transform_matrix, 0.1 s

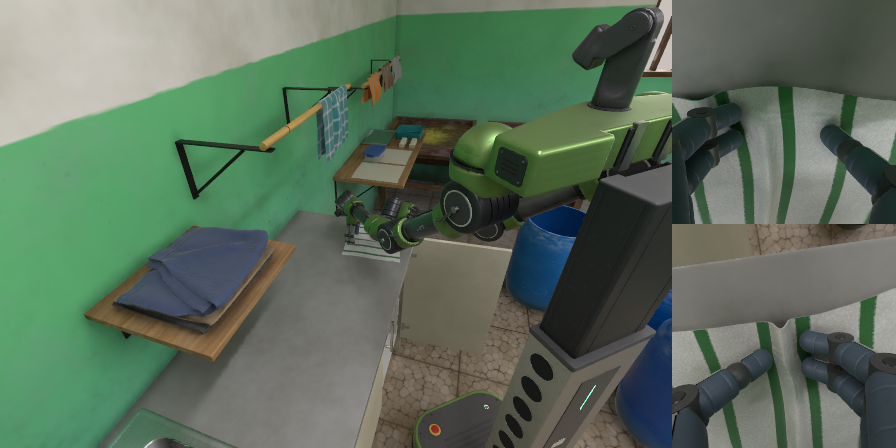R 620 110 924, 0 -1 -100, -74 67 -1, 21, tips 0 -18 141, 12 20 144, -12 20 144. L 748 248 927, 1 0 -100, 74 -67 1, 61, tips 0 37 145, 12 -40 147, -12 -40 147. Base. Camera -416 706 1838, 79 -26 -56, -34 -94 -5
right matrix: -0.669 -0.743 0.001 0.620 -0.743 0.669 -0.006 0.110 0.004 -0.005 -1.000 0.924; gripper: 0.021; thumb: 0.000 -0.018 0.141; index: 0.012 0.020 0.144; middle: -0.012 0.020 0.144
left matrix: 0.670 0.742 0.007 0.748 0.742 -0.670 -0.004 0.248 0.002 0.008 -1.000 0.927; gripper: 0.061; thumb: 0.000 0.037 0.145; index: 0.012 -0.040 0.147; middle: -0.012 -0.040 0.147
base: 0.000 0.000 0.000

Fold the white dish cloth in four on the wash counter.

right matrix: -0.669 -0.743 0.003 0.620 -0.743 0.669 -0.009 0.110 0.004 -0.009 -1.000 0.924; gripper: 0.051; thumb: 0.000 -0.038 0.146; index: 0.012 0.037 0.147; middle: -0.012 0.037 0.147
left matrix: 0.671 0.742 0.008 0.747 0.742 -0.671 -0.008 0.249 0.000 0.012 -1.000 0.924; gripper: 0.066; thumb: 0.000 0.039 0.145; index: 0.012 -0.044 0.147; middle: -0.012 -0.044 0.147
